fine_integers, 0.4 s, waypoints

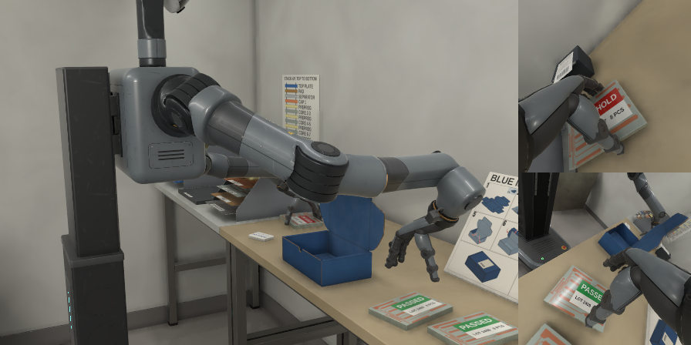R 530 -342 907, 0 0 -100, -19 98 0, 96, tips 17 -13 122, 29 104 124, 6 107 125, -18 107 121. L 675 427 814, 0 0 -100, -99 15 0, 96, tips 17 13 121, 30 -110 121, 6 -110 122, -18 -108 120. Base. Camera -259 -1274 1344, 40 90 -18, 91 -41 -2
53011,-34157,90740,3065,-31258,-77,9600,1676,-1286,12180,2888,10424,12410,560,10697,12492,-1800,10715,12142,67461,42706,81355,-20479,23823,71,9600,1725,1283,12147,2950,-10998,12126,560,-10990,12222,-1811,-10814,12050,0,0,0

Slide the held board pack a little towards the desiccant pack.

53016,-34148,90744,3065,-31261,-73,9600,1682,-1318,12170,2957,10626,12379,560,10660,12471,-1835,10707,12147,66676,40839,82661,-21550,22877,156,9111,1636,-701,12435,2853,-9126,12617,560,-10450,12319,-1710,-10008,12251,-2,0,4
